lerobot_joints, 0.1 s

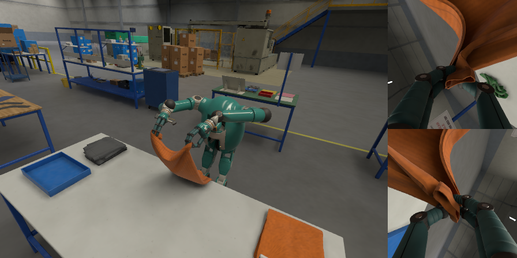R joints 92 43 -44 77 46 -62 15, 741 -100 415, 87 23 -44, 30 46 83, 0, tips 0 -4 141, 12 6 145, -12 5 145. L joints 116 57 -88 82 62 -41 35, 729 113 415, 87 -24 -43, -29 46 -84, 0, tips 0 8 145, 12 -2 145, -12 -3 148. Torso joints 470. Base. Camera 1418 522 909, -78 -44 -45, -51 86 5
{"right_j1.pos": 92.4, "right_j2.pos": 43.4, "right_j3.pos": -43.9, "right_j4.pos": 77.1, "right_j5.pos": 46.0, "right_j6.pos": -62.4, "right_j7.pos": 14.8, "right_grip.pos": 0, "right_thumb_x.pos": 0.0, "right_thumb_y.pos": -3.5, "right_thumb_z.pos": 141.3, "right_index_x.pos": 11.5, "right_index_y.pos": 6.3, "right_index_z.pos": 144.7, "right_middle_x.pos": -11.5, "right_middle_y.pos": 5.2, "right_middle_z.pos": 144.5, "left_j1.pos": 115.7, "left_j2.pos": 56.7, "left_j3.pos": -88.0, "left_j4.pos": 82.3, "left_j5.pos": 62.2, "left_j6.pos": -41.4, "left_j7.pos": 35.0, "left_grip.pos": 0, "left_thumb_x.pos": 0.0, "left_thumb_y.pos": 7.6, "left_thumb_z.pos": 145.0, "left_index_x.pos": 11.5, "left_index_y.pos": -1.5, "left_index_z.pos": 145.1, "left_middle_x.pos": -11.5, "left_middle_y.pos": -3.4, "left_middle_z.pos": 147.6, "t1.pos": 470.5, "forward.pos": 0.0, "left.pos": 0.0, "turn_left.pos": 0.0}

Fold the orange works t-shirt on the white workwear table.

{"right_j1.pos": 92.9, "right_j2.pos": 45.1, "right_j3.pos": -42.9, "right_j4.pos": 81.0, "right_j5.pos": 47.4, "right_j6.pos": -65.7, "right_j7.pos": 15.7, "right_grip.pos": 0, "right_thumb_x.pos": 0.0, "right_thumb_y.pos": 16.3, "right_thumb_z.pos": 129.1, "right_index_x.pos": 11.5, "right_index_y.pos": -12.9, "right_index_z.pos": 134.5, "right_middle_x.pos": -11.5, "right_middle_y.pos": -12.4, "right_middle_z.pos": 134.5, "left_j1.pos": 117.3, "left_j2.pos": 58.7, "left_j3.pos": -87.2, "left_j4.pos": 85.9, "left_j5.pos": 63.0, "left_j6.pos": -44.0, "left_j7.pos": 35.7, "left_grip.pos": 0, "left_thumb_x.pos": 0.0, "left_thumb_y.pos": -22.4, "left_thumb_z.pos": 125.7, "left_index_x.pos": 11.5, "left_index_y.pos": 19.2, "left_index_z.pos": 132.8, "left_middle_x.pos": -11.5, "left_middle_y.pos": 22.8, "left_middle_z.pos": 132.1, "t1.pos": 470.6, "forward.pos": -0.1, "left.pos": 0.1, "turn_left.pos": 0.0}
